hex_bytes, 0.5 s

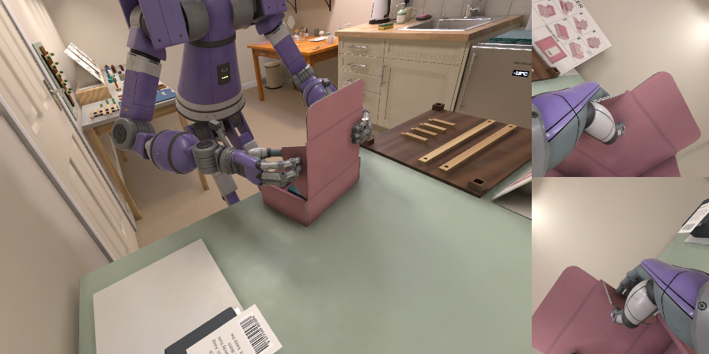R 16 300 511, 99 1 14, 14 -1 -99, 30, tips 15 30 123, 21 74 125, 4 76 125, -12 70 122. L 158 299 607, -47 1 -88, -88 1 47, 2, tips 15 -48 119, 22 -66 124, 5 -65 125, -12 -67 121. Base. Camera 1261, -8 56 83, 99 14 0

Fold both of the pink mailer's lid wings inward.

8087CE73D80080080060E7FF6EB80C8078B780880D8938068008A2801800800800800800800FFF8088118018008008008008008007FD8137F0800800800
